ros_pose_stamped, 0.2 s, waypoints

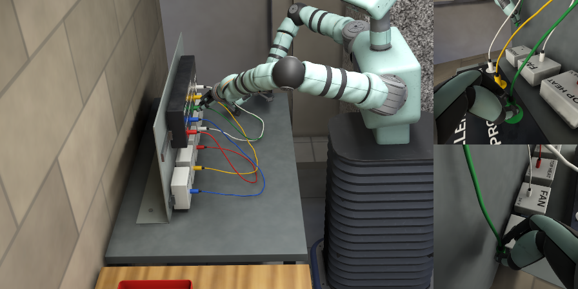R 555 -315 43, 64 -46 -61, 59 81 1, 2, tips 8 28 103, 15 49 105, 6 38 52. L 640 -1 218, 78 -1 -62, 1 100 0, 3, tips 15 -29 104, 13 -50 105, 6 -38 52. Base. Camera 419 1623 1117, 9 -83 -54, -100 -6 -7
right_pose: {position: {x: 0.5554, y: -0.3151, z: 0.0435}, orientation: {x: 0.280, y: 0.854, z: -0.134, w: 0.418}}
right_gripper: {position: 0.0023}
right_thumb: {thumb_x: 0.0076, thumb_y: 0.0284, thumb_z: 0.1034}
right_index: {index_x: 0.0153, index_y: 0.0491, index_z: 0.1051}
right_middle: {middle_x: 0.0056, middle_y: 0.0375, middle_z: 0.0522}
left_pose: {position: {x: 0.6402, y: -0.0009, z: 0.2179}, orientation: {x: 0.003, y: 0.901, z: -0.001, w: 0.434}}
left_gripper: {position: 0.0028}
left_thumb: {thumb_x: 0.0150, thumb_y: -0.0287, thumb_z: 0.1040}
left_index: {index_x: 0.0132, index_y: -0.0501, index_z: 0.1048}
left_middle: {middle_x: 0.0057, middle_y: -0.0380, middle_z: 0.0524}
base: {forward: 0.0000, left: 0.0000, turn_left: 0.000}

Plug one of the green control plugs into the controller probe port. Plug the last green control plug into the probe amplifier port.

right_pose: {position: {x: 0.5465, y: -0.3265, z: 0.0356}, orientation: {x: 0.343, y: 0.831, z: -0.164, w: 0.406}}
right_gripper: {position: 0.0000}
right_thumb: {thumb_x: 0.0116, thumb_y: 0.0404, thumb_z: 0.0996}
right_index: {index_x: 0.0159, index_y: 0.0359, index_z: 0.0995}
right_middle: {middle_x: 0.0056, middle_y: 0.0376, middle_z: 0.0531}
left_pose: {position: {x: 0.6434, y: 0.0007, z: 0.2177}, orientation: {x: 0.001, y: 0.901, z: 0.000, w: 0.435}}
left_gripper: {position: 0.0000}
left_thumb: {thumb_x: 0.0121, thumb_y: -0.0447, thumb_z: 0.0980}
left_index: {index_x: 0.0161, index_y: -0.0321, index_z: 0.0969}
left_middle: {middle_x: 0.0057, middle_y: -0.0371, middle_z: 0.0533}
base: {forward: -0.0002, left: 0.0000, turn_left: 0.000}
